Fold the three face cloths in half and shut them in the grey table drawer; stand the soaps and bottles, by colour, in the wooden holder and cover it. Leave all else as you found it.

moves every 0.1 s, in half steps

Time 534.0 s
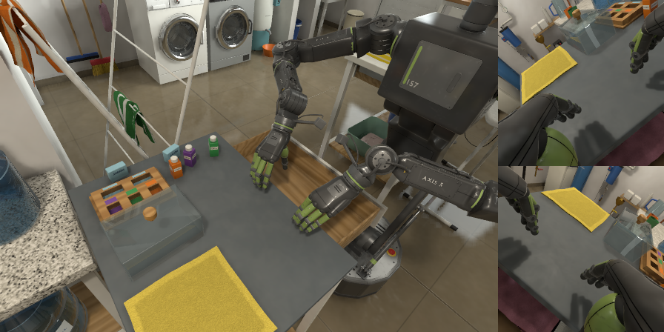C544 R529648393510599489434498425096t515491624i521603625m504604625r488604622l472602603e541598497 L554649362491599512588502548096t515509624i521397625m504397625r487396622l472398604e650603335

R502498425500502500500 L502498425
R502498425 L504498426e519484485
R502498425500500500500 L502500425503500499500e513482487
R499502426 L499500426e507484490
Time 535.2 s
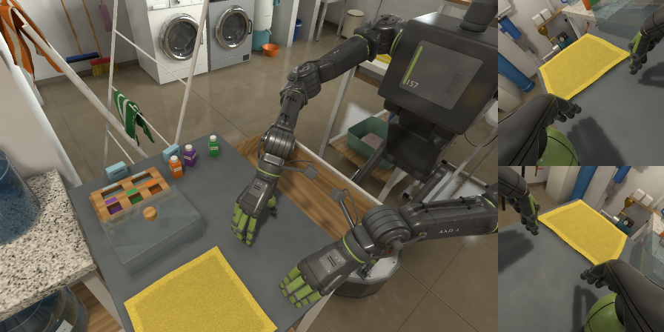C544 R517651351514599491435503424096t515491624i521603625m504604625r488604622l472602603e551597448 L541652320494599515588498547096t515509624i521397625m504397625r487396622l472398604e642596337

R480500481 L481502479
R494498495 L494498495498500499500
hold
hold
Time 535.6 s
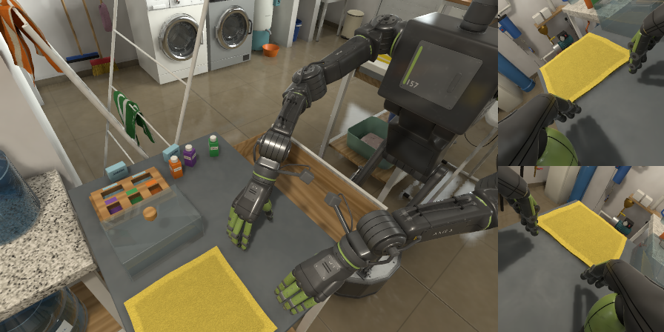C544 R515651349514599491434502425096t515491624i521603625m504604625r488604622l472602603e553596442 L539652318495599515588497547096t515509624i521397625m504397625r487396622l472398604e638595340

R500498504
hold
hold
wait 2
R504496506 L502496505
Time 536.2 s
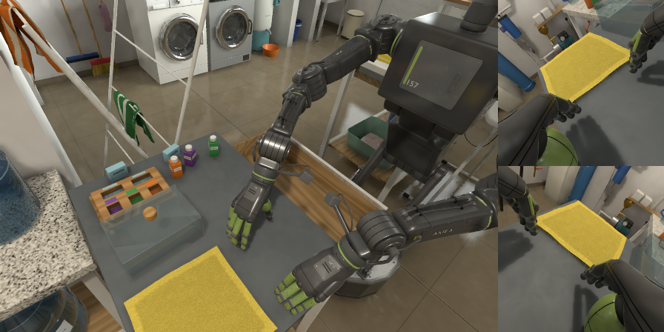C544 R515651349514599491434502425096t515491624i521603625m504604625r488604622l472602603e553596442 L539652318495599515588497548096t515509624i521397625m504397625r487396622l472398604e638595340

hold
R504498506
hold
hold
